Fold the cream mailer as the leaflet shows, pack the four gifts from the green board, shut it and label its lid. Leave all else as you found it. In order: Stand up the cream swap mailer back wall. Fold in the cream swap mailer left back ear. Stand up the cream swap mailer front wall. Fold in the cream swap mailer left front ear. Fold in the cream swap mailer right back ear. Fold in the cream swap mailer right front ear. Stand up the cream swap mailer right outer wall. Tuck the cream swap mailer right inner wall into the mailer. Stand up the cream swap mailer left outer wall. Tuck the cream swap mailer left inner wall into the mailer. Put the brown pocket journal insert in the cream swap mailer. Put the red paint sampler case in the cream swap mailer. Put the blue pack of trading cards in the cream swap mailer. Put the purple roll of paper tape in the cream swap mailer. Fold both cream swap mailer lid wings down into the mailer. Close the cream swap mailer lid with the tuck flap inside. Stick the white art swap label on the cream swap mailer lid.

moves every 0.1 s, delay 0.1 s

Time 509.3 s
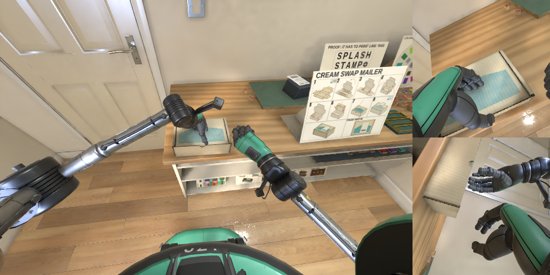C551 R538595333521521595406477526022t515528625i524565625m506565626r490540566l479539560e600588213 L501603336532594490507487401062t515492624i521415625m504415625r488414621l472412609e414574275 E496545

L500500501500500500500r499506501
hold
L500500500r499502501
Lr499499500
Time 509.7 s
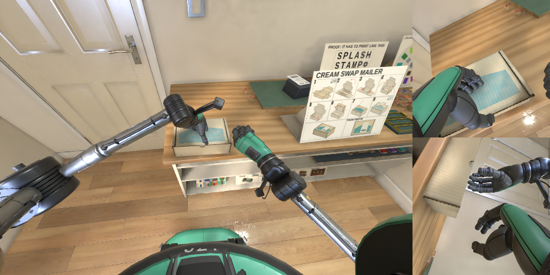C551 R538595333521521595406477526022t515528625i524565625m506565626r490540566l479539560e600588212 L501603336532594490507487401062t515492624i521415625m504415626r487419622l472412609e414574275 E496545

Lr499498500
L499501499r499497500
R500499500 L498502499499500500500r500497500
L498503499r500497500
Lr500496500
R500500500
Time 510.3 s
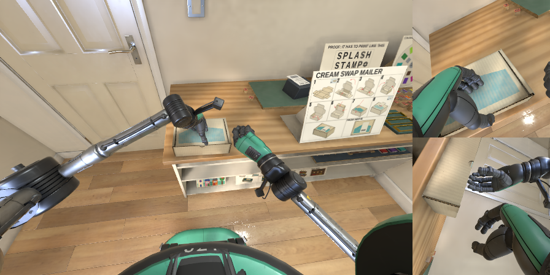C551 R538595333521521595406477526022t515528625i524565625m506565626r490540566l479539560e600588213 L500603336532594490506487401062t515492624i521415625m504415626r488417621l472412609e413574275 E496545

Lr499495501
hold
Rt500498500i500502500m500502500 L499500500r498494501
R503499503495504504500i500503500m500503500 L498488500
R507497506489510510500t500498500 L494476501500500500500
R512494509484515515500 L479475501504502504500r500499500
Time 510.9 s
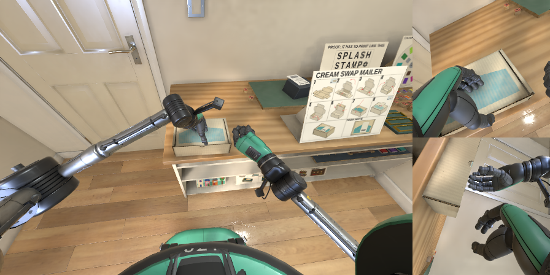C551 R539595334523526594408475530026t515526625i524567625m506567626r490540566l479539560e601588215 L500600336531594489507486401062t515492624i521415625m504415626r486412622l472412609e413572276 E496545

R515494509481518517500 L460484501508503508500r501502500
R515494510479520518500 L448492500510505510500
R515494511478521519500 L445496500510505510500r501502499e459484475
R516494511478521519500 L444498500510505511500
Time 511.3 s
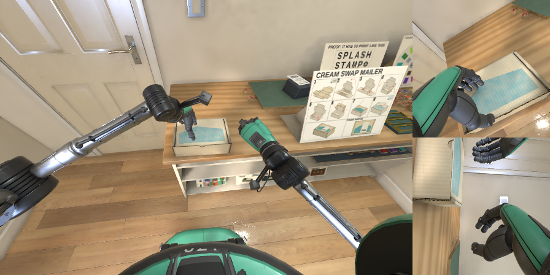C551 R546593338535560572430466563027t515526625i524568625m506568626r490540566l479539560e599592225 L481595337519598500502500400062t515492624i521415625m504415626r487413622l472412609e399567269 E496545

R518494512478520519500 L445499501511505511500
R519495512478520519500 L445501501512505510500
R519495512478520519500 L445505501514504509500
R519495512478521519500 L446512502519501506500
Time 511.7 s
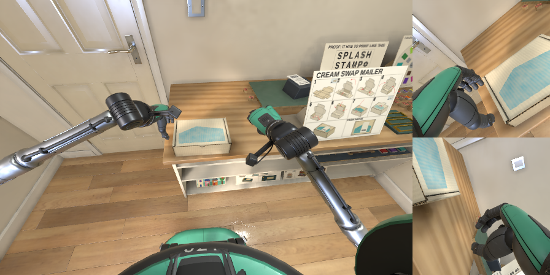C551 R553593341530587539460475588027t515526625i524568625m506568626r490540566l479539560e589597239 L458595338506598517494517402062t515492624i521415625m504415626r488414621l472412609e385560254 E496545

R519495512479521519500 L448520504523500503500
R518496511480520518500 L453525504525499501500
R518497511481518517500 L457527504525499499500
R516497510483515514500 L464526503523499498500
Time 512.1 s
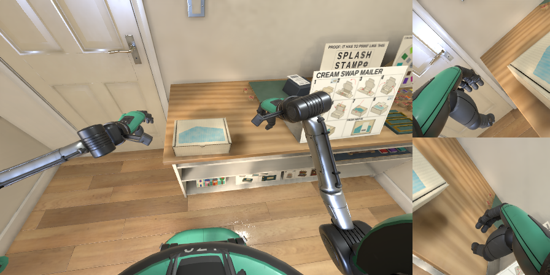C551 R560592344512599506490495599027t515526625i524568625m506568626r490540566l479539560e581597256 L438603341503588548495548413061t515491624i521415625m504415626r488414621l472412610e377555236 E496545

R513498508486513512500 L470524503519499498500
R508499505491509507500 L481516502513499499500
R504500502496504503500
hold
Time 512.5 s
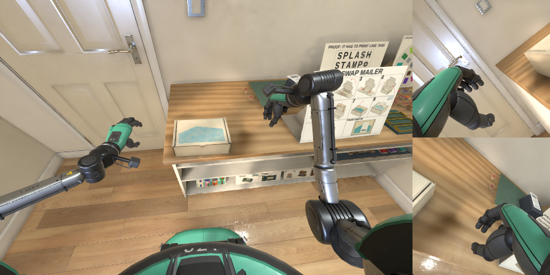C551 R562591346500600491502509600027t515526625i524568625m506568626r490540566l479539560e578595263 L430609342503577564496564423061t515491624i521415625m504415626r488414621l472412610e377557231 E496545

hold
L500500500
R500498500 L500499500e501502497
R500492500e502492499 L500493500e503502493
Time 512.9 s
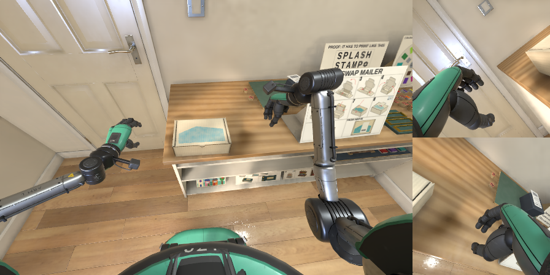C551 R563591346500600491502509600027t515526625i524568625m506568626r490540566l479539560e578595263 L430609342503577564496564423061t515491624i521415625m504415626r488414621l472412610e377558230 E496545

R500483499e503483498 L500483500e505500488
R500476499e504475498 L500475500501500500500e507497486
R500471499e504472499 L500471499e509495484
R500472500e503472499 L500472499e510496485
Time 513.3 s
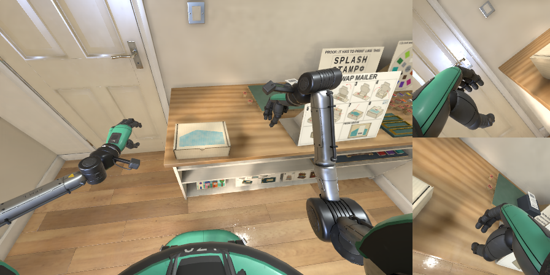C549 R562590349500600492502508600027t515526625i524568625m506568626r490540566l479539560e579594266 L429608345503576565496565424061t515491624i521415625m504415626r488414621l472412610e379565228 E496545

R500476500e503474497 L501476500e511497487
R500479500e502475496 L501479501e512498488
R500481500e503475496 L500481500e515501487
R500484500e503476495 L500484499e519505485
